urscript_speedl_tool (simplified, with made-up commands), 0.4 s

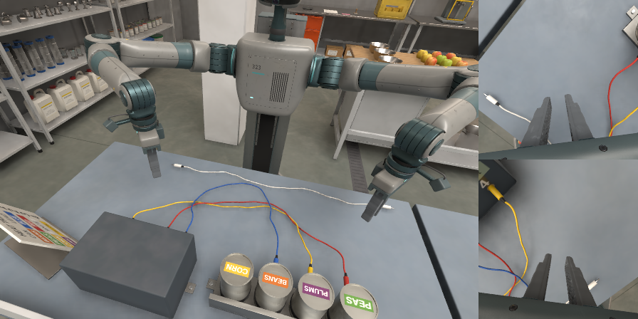R -242 540 576, 0 100 -1, -44 1 90, 26. L 401 540 430, 0 100 0, -80 0 -60, 26. Base. Camera 649, 3 64 77, 100 -5 0

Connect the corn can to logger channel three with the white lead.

right: speedl(in_tool([-0.079, 0.121, 0.021, 0.01, 0.01, 0.72]), a=5)
right: rq_move(202)
left: speedl(in_tool([0.021, -0.204, 0.021, 0.00, 0.02, -0.72]), a=5)
left: rq_move(202)
set_base([0.000, 0.000, 0.000])
